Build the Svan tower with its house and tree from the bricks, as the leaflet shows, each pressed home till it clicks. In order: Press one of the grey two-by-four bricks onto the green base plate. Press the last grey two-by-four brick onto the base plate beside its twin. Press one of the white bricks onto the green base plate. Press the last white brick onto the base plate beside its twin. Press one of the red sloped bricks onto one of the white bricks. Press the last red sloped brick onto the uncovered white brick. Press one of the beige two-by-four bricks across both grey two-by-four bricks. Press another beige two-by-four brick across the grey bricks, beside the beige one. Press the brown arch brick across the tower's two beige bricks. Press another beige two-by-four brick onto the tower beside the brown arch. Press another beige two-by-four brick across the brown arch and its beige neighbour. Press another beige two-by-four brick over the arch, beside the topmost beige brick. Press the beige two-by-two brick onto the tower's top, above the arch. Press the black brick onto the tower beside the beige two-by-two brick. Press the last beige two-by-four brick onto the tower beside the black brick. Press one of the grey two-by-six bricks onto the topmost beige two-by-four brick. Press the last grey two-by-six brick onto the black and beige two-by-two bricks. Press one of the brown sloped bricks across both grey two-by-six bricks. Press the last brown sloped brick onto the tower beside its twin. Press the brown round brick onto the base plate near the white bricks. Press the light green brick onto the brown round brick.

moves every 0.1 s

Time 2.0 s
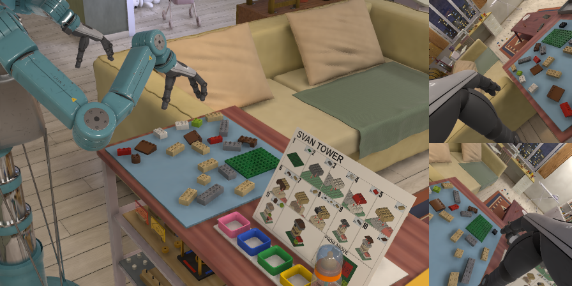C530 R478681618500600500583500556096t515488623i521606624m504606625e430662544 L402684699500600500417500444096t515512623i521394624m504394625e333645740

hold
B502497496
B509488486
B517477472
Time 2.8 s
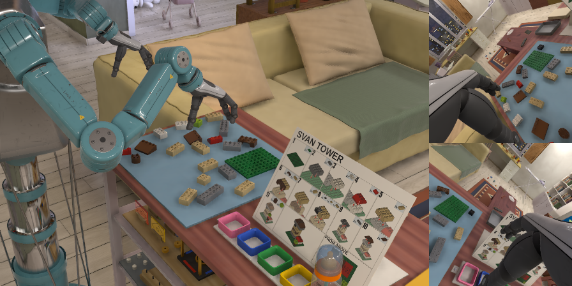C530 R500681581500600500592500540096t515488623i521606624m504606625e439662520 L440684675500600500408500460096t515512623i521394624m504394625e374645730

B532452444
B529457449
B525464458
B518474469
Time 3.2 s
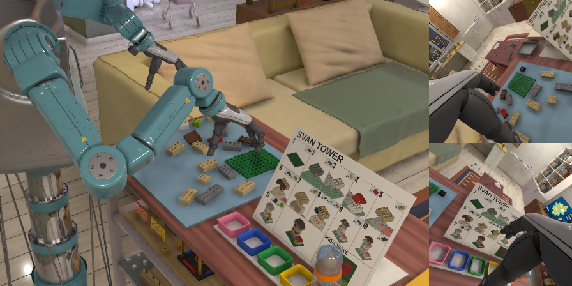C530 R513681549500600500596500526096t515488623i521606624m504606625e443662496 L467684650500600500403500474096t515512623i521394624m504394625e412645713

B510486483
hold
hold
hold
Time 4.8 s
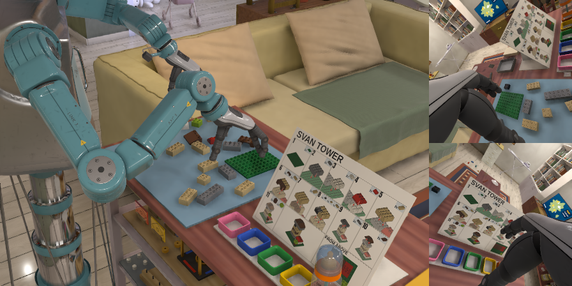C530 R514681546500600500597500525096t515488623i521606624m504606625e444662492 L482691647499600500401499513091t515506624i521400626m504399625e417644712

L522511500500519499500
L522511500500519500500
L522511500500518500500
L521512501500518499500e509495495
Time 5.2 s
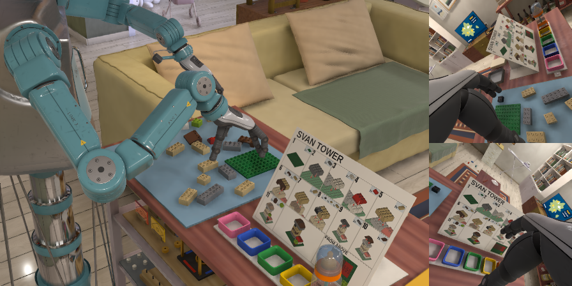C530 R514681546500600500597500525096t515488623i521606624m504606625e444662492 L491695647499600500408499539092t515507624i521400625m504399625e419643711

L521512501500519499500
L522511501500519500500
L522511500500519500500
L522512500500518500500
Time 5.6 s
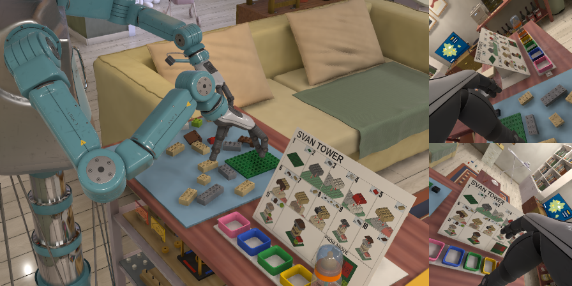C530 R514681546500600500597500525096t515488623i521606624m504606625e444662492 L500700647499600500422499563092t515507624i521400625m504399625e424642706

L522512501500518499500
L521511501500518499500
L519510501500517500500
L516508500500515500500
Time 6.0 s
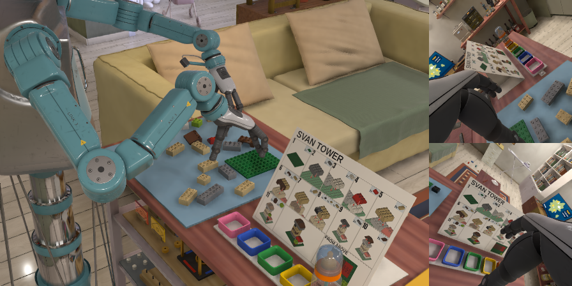C530 R514681546500600500597500525096t515488623i521606624m504606625e444662492 L509705648499600500440500580092t515507624i521400625m504399625e431644697

L512507500500511499500
L509505500500508499500
L505503501
hold
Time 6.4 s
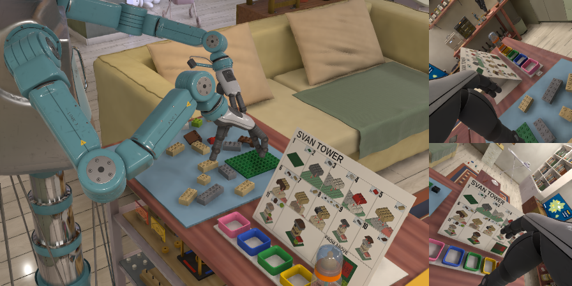C530 R514681546500600500597500525096t515488623i521606624m504606625e444662492 L512707647500600499448500585092t515507624i521400625m504399625e435646690

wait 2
L500500500
hold
R500504500e500504500 L500504500e500507499
R500510500e500510500 L500510500e499518498
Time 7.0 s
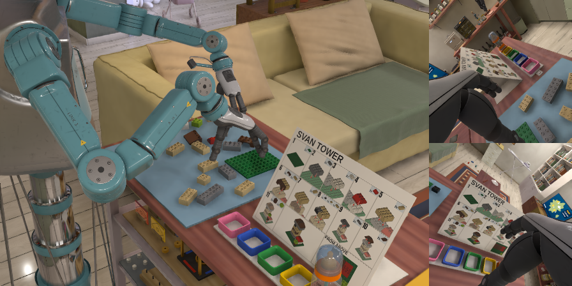C530 R514682546500600500597500525096t515488623i521606624m504606625e444663492 L512707648500600500448500585092t515507624i521400625m504399625e435647690

R500517500e501517500 L500517499e498528497
R501522500e501520499 L500522500e498533497
R501527500e500523499 L500527500e499535495
R500525500e500522499 L500525500e499532497
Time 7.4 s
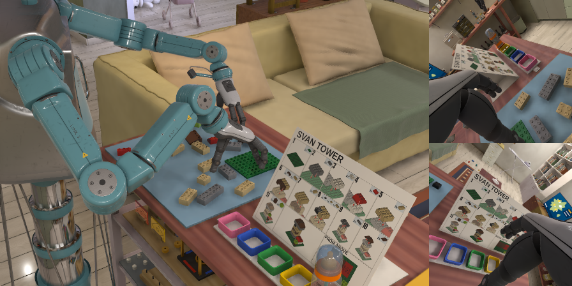C530 R514691546500600500597500525096t515488623i521606624m504606625e444671492 L512716647500600500448500585092t515507624i521400625m504399625e434660689

R499521500e501521499 L500522500e500528499
R500520500e502520499 L500520500500500500500e500526500
R500521500e502520499 L500521500e500527500
R500521500e502521499 L500521500e500527500
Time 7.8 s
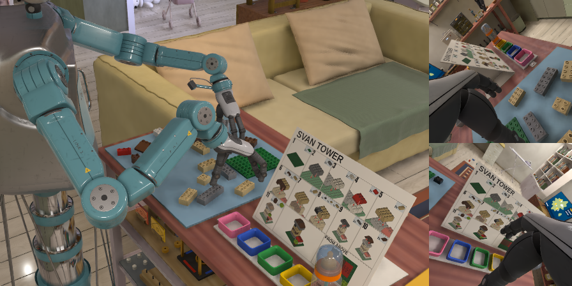C530 R514700546500600500597500525096t515488623i521606624m504606625e444680491 L512726647500600500448500585092t515507624i521400625m504399625e434672688

R500521500e502521499 L500521500e500527500
R500521500e502520499 L500520500e500526501
R500520500e502520499 L500520500e501526501
R500519500e502520499 L500520500e501526501
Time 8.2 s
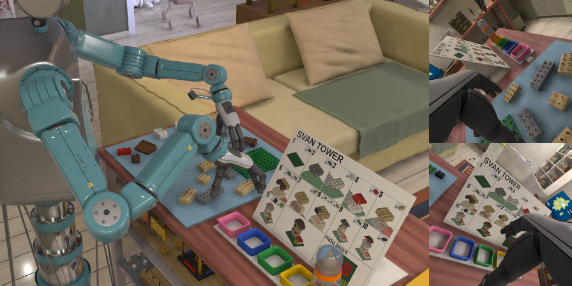C530 R514709546500600500597500525096t515488623i521606624m504606625e444688491 L512734647500600500448500585092t515507624i521400625m504399625e434683689

R500520500e502520499 L500520500e500527501
R500519500e502520498 L500519500e500527501
R500517500e503519498 L500517500e501527501
R500512500e505516498 L500512500e501524502
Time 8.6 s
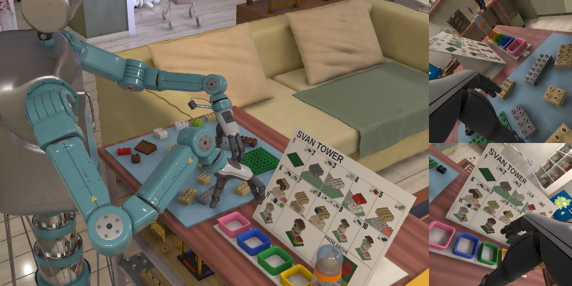C530 R514717546500600500597500524096t515488623i521606624m504606625e445697490 L512742647500600500448500585092t515507624i521400625m504399625e434694689

Re503509499 Le500516500
L500500500
R499499499
hold
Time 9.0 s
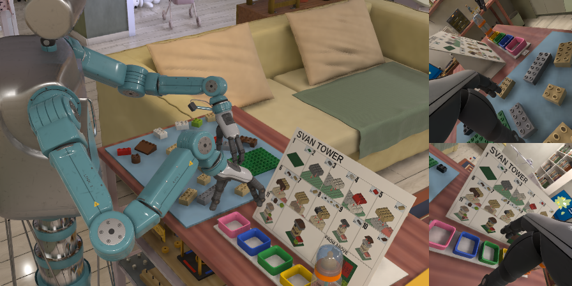C530 R514718546500600500597500525096t515488623i521606624m504606625e446699490 L512743647500600500448500585092t515507624i521400625m504399625e434698689

hold
L500507500
L500512500501501500500
L500514500
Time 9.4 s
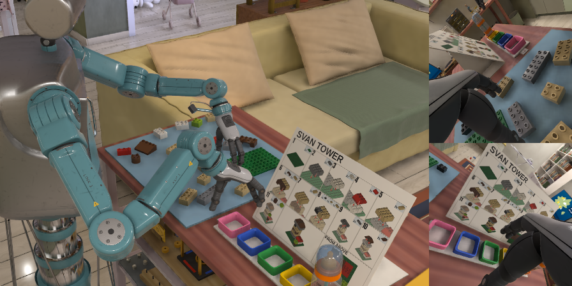C530 R514718546500600500597500525096t515488623i521606624m504606625e446699490 L512746647500600500448500585092t515507624i521400625m504399625e434699689

L500512500
L500508500
hold
hold
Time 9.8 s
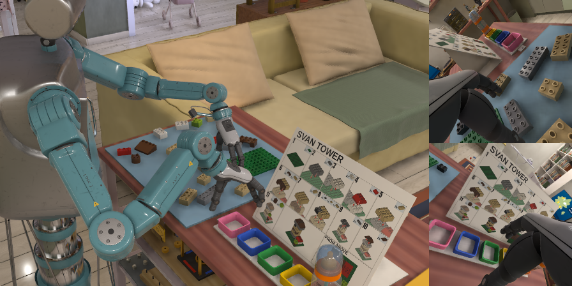C530 R514718546500600500597500525096t515488623i521606624m504606625e446699490 L512749647500600500448499586092t515507624i521400625m504399625e434700688

hold
L500509499t500494500i500505500m500506500
L500518499499499499500t500488500i500511500m500511500
L500521499t500488500i500511500m500512500
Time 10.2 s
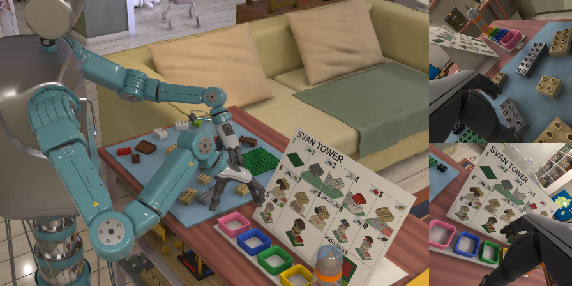C530 R514718546500600500597500525096t515488623i521606624m504606625e446699490 L512754647500600500448501585076t516498625i521408626m504407625e433701686

L500516500t499489500i500511500m500512500
L500510500t499489500i500511500m500512500
L500504500t500495500i500502500m500501500
L500501500t501486499i500507500m500502500
Lt502473497i500514499m500506499
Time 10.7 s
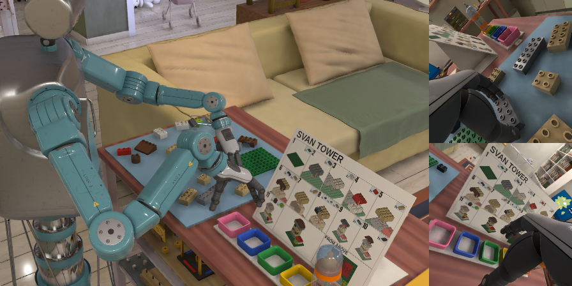C530 R514718546500600500597500525096t515488623i521606624m504606625e446699490 L512757647501600500448501585060t515490624i521416626m504415625e433702685

Lt502468494i499520497m500510498
Lt502470494
Lt502468493i499522497m500513498
hold
Lt502469494m500512498
Lt502471494i500520497m500511498
Lt502473495i500519498
Lt501474496i500518498m501510499
L500499500t501476496i500516498m501509499
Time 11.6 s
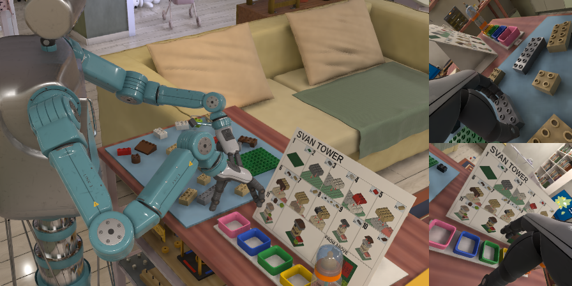C530 R514718546500600500597500525096t515488623i521606624m504606625e446699490 L512757647501600500448501585058t515489625i521416625m504416625e433702685

L500492500t501477496
L501484500500499500500
L502482502500494500500i499515499
L503487504500489500500
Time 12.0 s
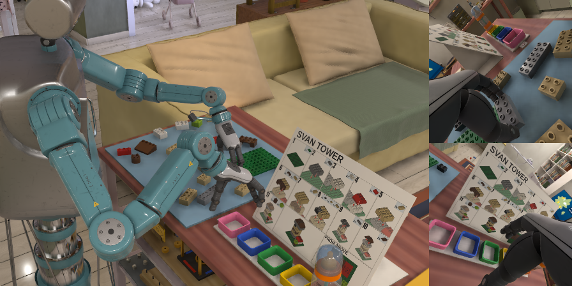C530 R514718546500600500597500525096t515488623i521606624m504606625e446699490 L513751647501600500443500582058t515489624i521416625m505416625e433701687

L505494504500485500500t502475496i499515498
L506498505500482500500i499516498
L506500505500481500500
L506500505500482500500
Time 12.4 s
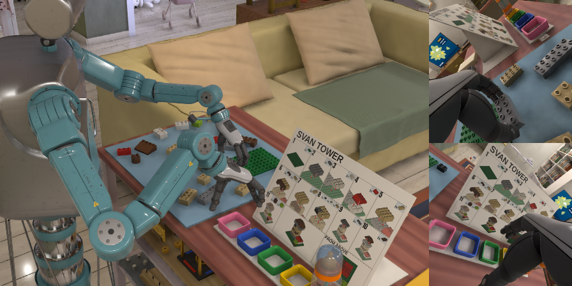C530 R514718546500600500597500525096t515488623i521606624m504606625e446699490 L515750650500600500424500565058t515489624i521417625m505416625e430703689

L506500505500482500500
L506500505500482500500
L506500505500481499500
L506500505500481499500
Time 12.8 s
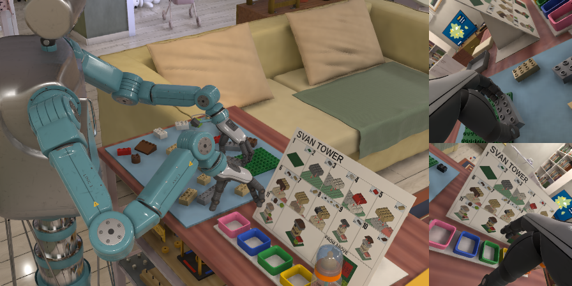C530 R514718546500600500597500525096t515488623i521606624m504606625e446699490 L518750652501600500409501542058t515489624i521417625m505416625e429705688

L506501505500482500500
L506500505500482500500
L506500505500481500500
L506500505500481500500
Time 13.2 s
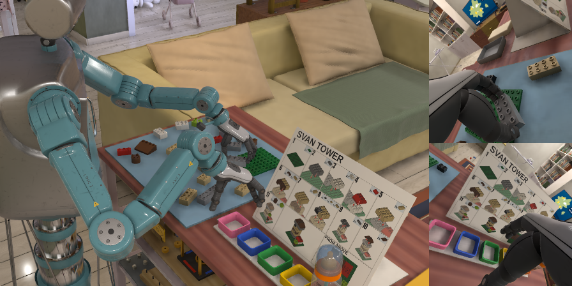C530 R514718546500600500597500525096t515488623i521606624m504606625e446699490 L520750654501600500401501516058t515489624i521417625m505416625e429706685

L506501505500482500500
L506501505501482500500
L506500504501482500500
L506500505500482500500
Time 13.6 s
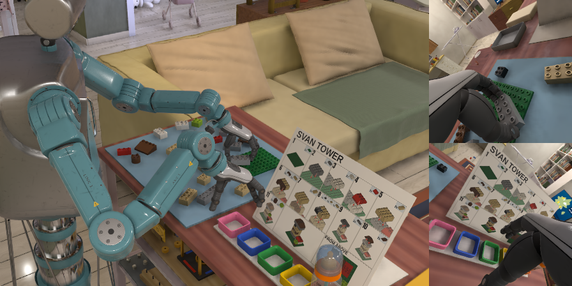C530 R514718546500600500597500525096t515488623i521606624m504606625e446699490 L523751656500600501401500490058t515489624i521417625m505416625e430707681

L506500506500481500500
L506500505500481500500
L506500505501482500500
L506501505501483500500e509495489
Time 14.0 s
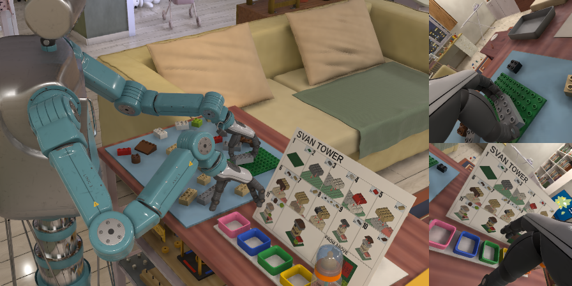C530 R514718546500600500597500525096t515488623i521606624m504606625e446699490 L525751658500600501407500463058t515489624i521417625m505416625e433707675

L505500504500484500500e509494490
L505500504500486499500
L503502503500489499500
L502504502501493500500
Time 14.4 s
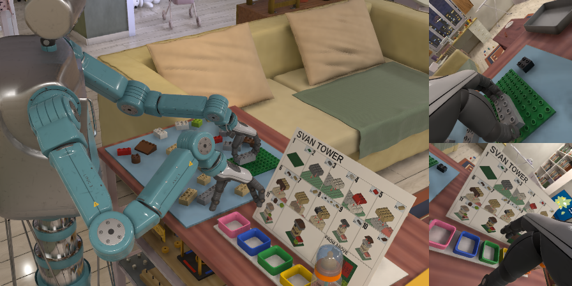C530 R514718546500600500597500525096t515488623i521606624m504606625e446699490 L527751660501600500416501446058t515489624i521417625m505416625e436705671

L501504500501496500500
L501503500
hold
hold
hold
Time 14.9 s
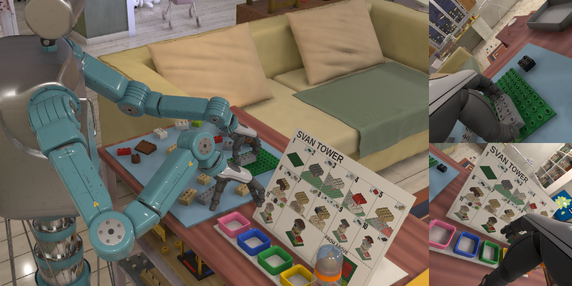C530 R514718546500600500597500525096t515488623i521606624m504606625e446699490 L527753660501600501417501444058t515489624i521417625m505416625e437705669

L503501502499500501500
L505503503
L504504502
L501504501
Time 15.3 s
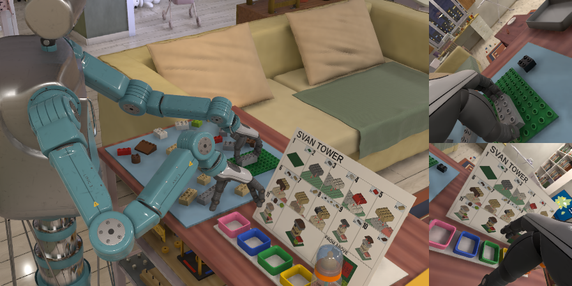C530 R514718546500600500597500525096t515488623i521606624m504606625e446699490 L529754661500600500417500444058t515489624i521417625m505416625e438703669

L500504500
L500504500
L500503500
L500502500
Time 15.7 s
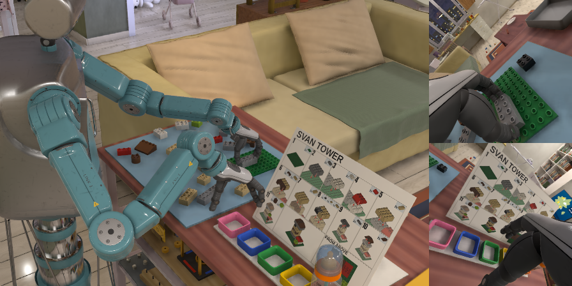C530 R514718546500600500597500525096t515488623i521606624m504606625e446699490 L529755661500600500417500444058t515489624i521417625m505416625e438703668

hold
hold
L500509501
L500516501
L499519501
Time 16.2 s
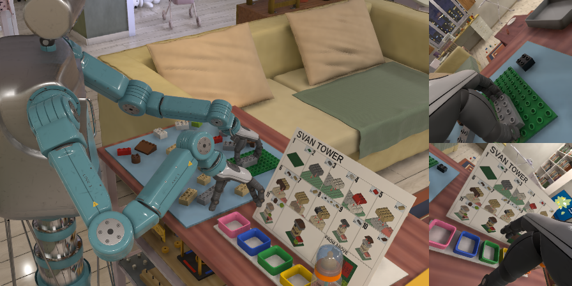C530 R514718546500600500597500525096t515488623i521606624m504606625e446699490 L529756661501600501417501444058t515490624i521417625m504417625e438703668

L499520500
L498520501
L498517501
L497512501t503472496m500507499
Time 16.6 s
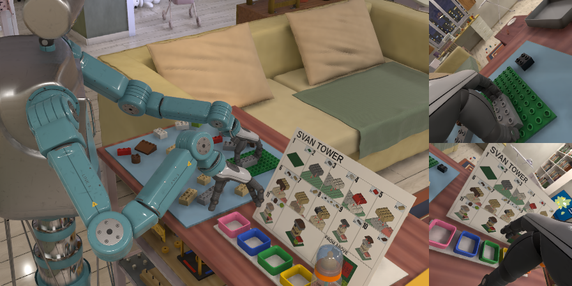C530 R513718546500600500597500525096t515488623i521606624m504606625e446699490 L529757660501600500417501444058t514491624i520418625m504418625e438703667

L497507501
L498506501
hold
hold
hold
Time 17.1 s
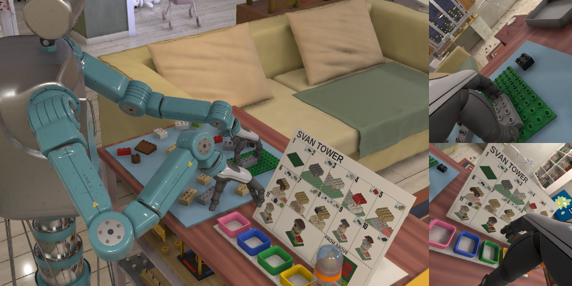C530 R514718546500600500597500525096t515488623i521606624m504606625e446699490 L529756660500600500417501445058t514490624i520418625m504417625e438704667

L498505501t502480498i500511499m500506499
L498503501t500493500i500504500m500502500
L499502501t500501500i500499500m500499500
Lt500501500i500499500m500499500
Lt500502500i500499500m500498500
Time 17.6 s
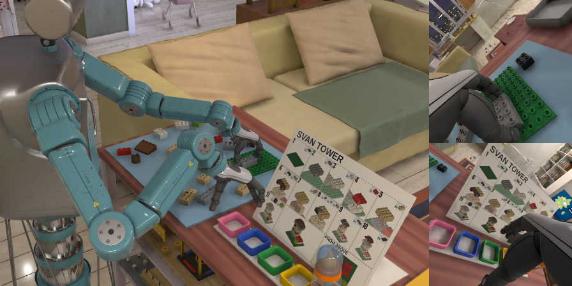C530 R514718546500600500597500525096t515488623i521606624m504606625e446699490 L529756661500600500417500445062t515492624i520415625m504415625e438704668

L499500500t500502500i500498500m500498500
L499498500t500506500i500495500m500495500
L500496500t500510500i500489500m500489500
L500490501t500513500i500486500m500486500
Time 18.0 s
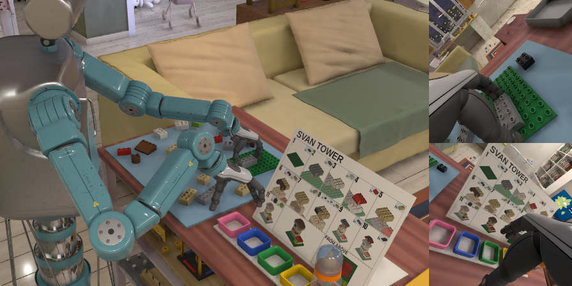C530 R514718546500600500597500525096t515488623i521606624m504606625e446699490 L529755661500600500417500444078t514500624i520407625m504407625e438704668

L499484503500502500500m500490500
L496485509500506500500i501495500
L494491514500511500500t501501500
L492497520500515500500
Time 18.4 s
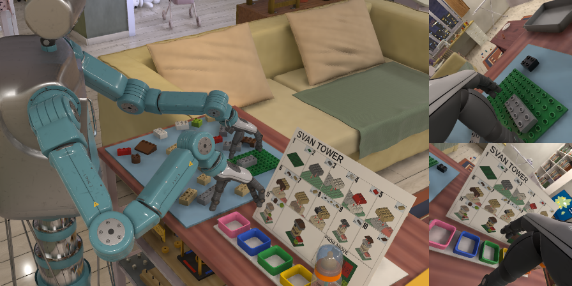C530 R514718546500600500597500525096t515488623i521606624m504606625e446699490 L527750665500600501411500454093t515507624i521399625m504400625e436705674

L491499522500517500500
L490500523499517500500
L490501522499517500500e486498529
L490501522500517501500e487496528
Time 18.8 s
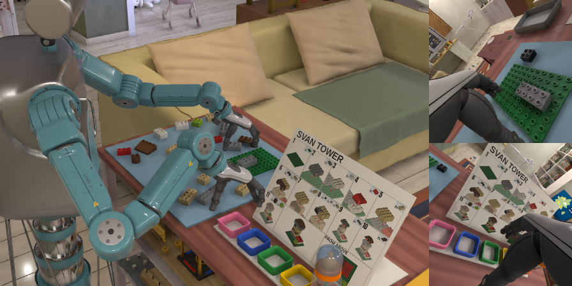C530 R514718546500600500597500525096t515488623i521606624m504606625e446699490 L523750674500600500402500478093t515507624i521399625m504400625e429706686

L490501523500517501500
L491501523500517500500
L491500523500516500500
L491500520500515500500
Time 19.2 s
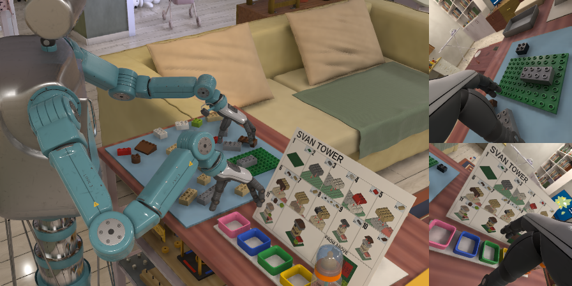C530 R514718546500600500597500525096t515488623i521606624m504606625e446699490 L519750684500600501400500502093t515507624i521399625m504400625e424704695

L493500517499513500500
L495501513499510500500
L496500510500507500500
L498500505
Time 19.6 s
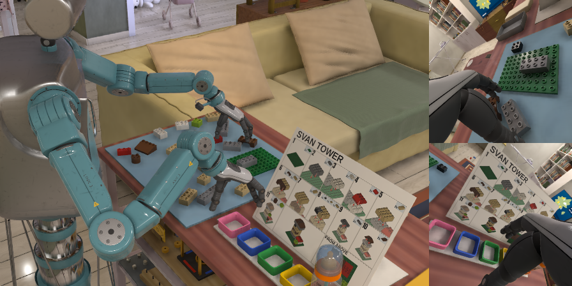C530 R514718546500600500597500525096t515488623i521606624m504606625e446699490 L517750689500600500401500515093t515507624i521399625m504400625e422702700

L499500502500501500500
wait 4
L500501500
hold
hold
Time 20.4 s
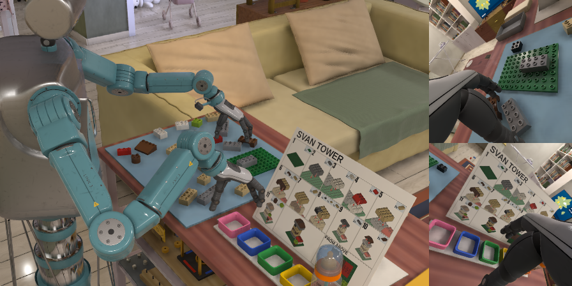C530 R514718546500600500597500525096t515488623i521606624m504606625e446699490 L517751689500600500401500516093t515507624i521399625m504400625e422702700

hold
L500508499t500493500i500506500m500506500
L501515499t500487500i500512500m500512500
L501517500t500487500i500512500m500512500
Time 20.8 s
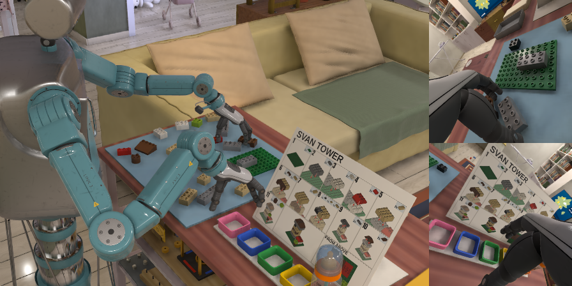C530 R514718546500600500597500525096t515488623i521606624m504606625e446699490 L517755689500600500401500516075t515498624i521408625m504408625e422703699

L501513500t500488500i500512500m500512500
L500508500t500498500i500507500
L500503500t500490500i500506500m500503500
Lt501479498i499511499m500505499
L500501500t502467494i499518498m500508498
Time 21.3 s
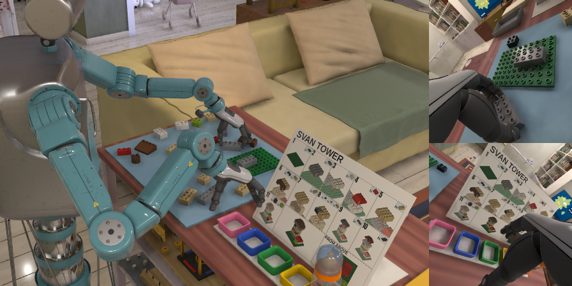C530 R514718546500600500597500525096t515488623i521606624m504606625e446699490 L517757689500600500401500516059t515490624i521416625m504416625e422704698

Lt502467494i499520498m500510499
Lt502467493i500522497m500512498
hold
Lt502469494i500521497m500511498
Lt502471494i499520497
Lt501472495i499518498m500510499
Lt501474496i499517498m500509499
Lt501475496i500516498
L500499500t501477497i500515499m500508499
L500492500
L500484499500499500500
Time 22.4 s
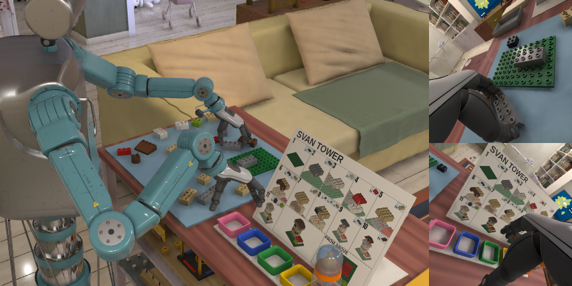C530 R514718546500600500597500525096t515488623i521606624m504606625e446699490 L517756689500600500401500516058t515489624i521416625m504416625e422703698

R500500500 L502482495500495500500
L503486490500490500500t502474496i500517498m500509499
L505491485500485500500t502473495
L505496483500483500500t502472495i499518498m500510498
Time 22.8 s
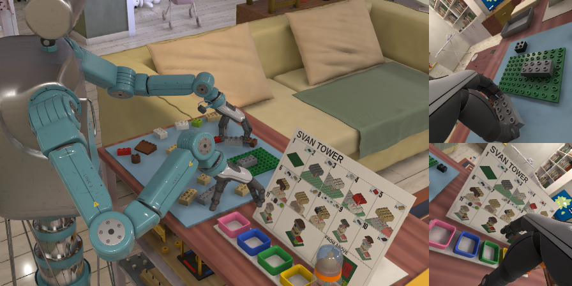C530 R514718546500600500597500525096t515488623i521606624m504606625e446699490 L519750685500600500400500502058t515489624i521416625m504416625e423704697

L505498483500483500500
L505498483500483500500
L505498482500482500500
L505498482500482500500
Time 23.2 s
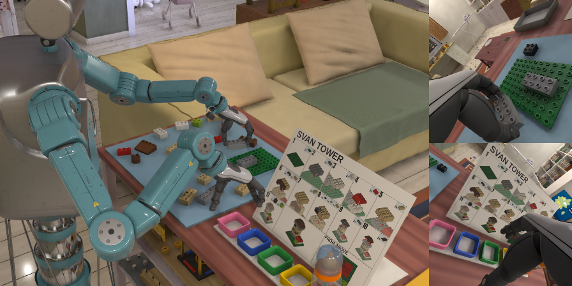C530 R514718546500600500597500525096t515488623i521606624m504606625e446699490 L520749678500600500403500477058t515489624i521416625m504416625e426706690

L505498483500482500500
L505498484500483500500
L505498485500485500500
L504500487500487500500
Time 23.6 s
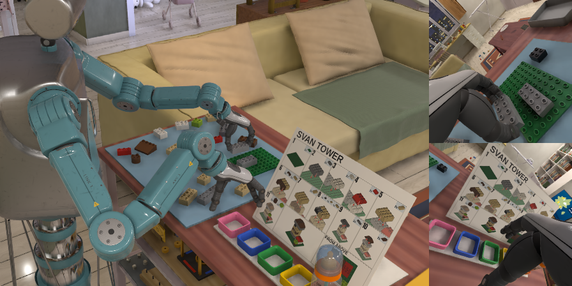C530 R514718546500600500597500525096t515488623i521606624m504606625e446699490 L522748671500600500411500454058t515489624i521416625m504416625e431707681

L503505490501490500500t502473496i500517498m501509499
L501510494501494500500
L501509497
L500505499
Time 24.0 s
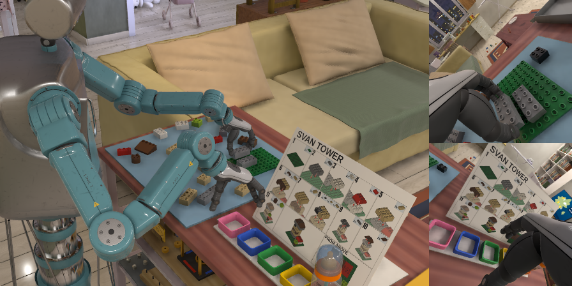C530 R514718546500600500597500525096t515488623i521606624m504606625e446699490 L523751668500600500417500445058t515489625i521416625m504416625e432707676

L500502500
hold
hold
hold
L502503499500499500500
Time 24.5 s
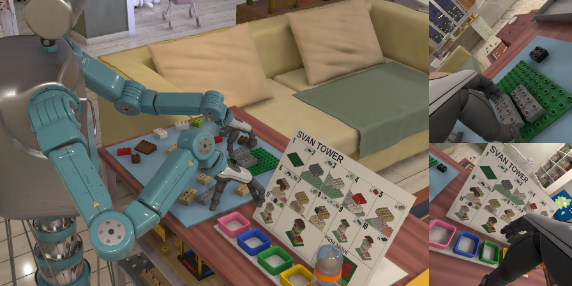C530 R514718546500600500597500525096t515488623i521606624m504606625e446699490 L523752668500600500416500445058t515489625i521416625m504416625e432707676

L503506497
L503506496500499500500
L502504498
L501504499
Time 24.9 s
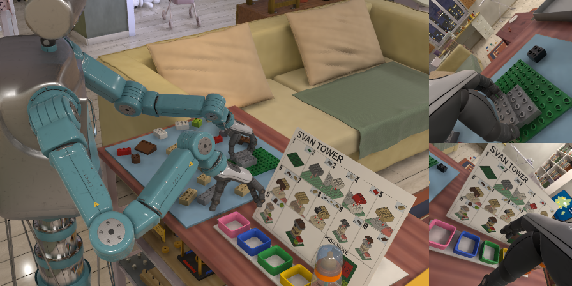C530 R514718546500600500597500525096t515488623i521606624m504606625e446699490 L524754667500600500417500444058t515489625i521416625m504416625e433707674

L500504500
L500503500
hold
L500503500
